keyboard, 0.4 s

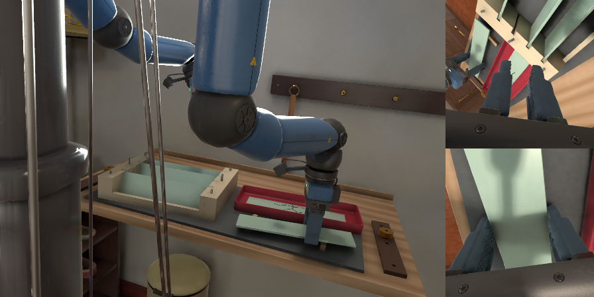R 234 357 686, 0 100 0, 19 0 98, 60. L -36 178 958, 27 82 -51, -4 54 84, 22. Base. Camera 390, 2 26 97, 100 -9 0

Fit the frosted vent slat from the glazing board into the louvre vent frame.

R> a29 r46 w29 i7 q1 x10
